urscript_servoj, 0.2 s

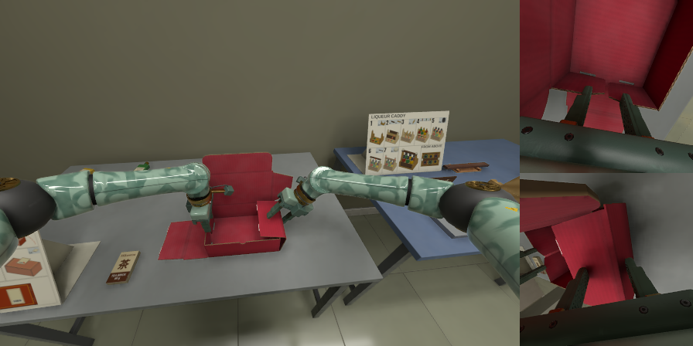R joints 79 39 -96 86 121 -55 49, 508 -104 87, 1 58 -82, 0 -82 -58, 55. L joints 89 27 -105 85 108 -85 -5, 510 135 88, 1 1 -100, -100 1 -1, 42. Torso joints 338. Base. Camera 149 -9 603, 76 -7 -65, -9 -100 0
servoj([1.3757, 0.6742, -1.6799, 1.4968, 2.1114, -0.9559, 0.8579]) # right
rq_move(127) # right
servoj([1.5557, 0.4649, -1.8284, 1.4906, 1.8881, -1.4843, -0.0848]) # left
rq_move(157) # left
set_torso([0.338])
set_base([0.000, 0.000, 0.0000])

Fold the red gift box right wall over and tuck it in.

servoj([1.4292, 0.6203, -1.7338, 1.5008, 2.0418, -0.9760, 0.9815]) # right
servoj([1.5387, 0.4578, -1.8299, 1.4695, 1.8855, -1.4759, -0.1012]) # left
rq_move(152) # left
set_base([0.000, 0.000, -0.0001])
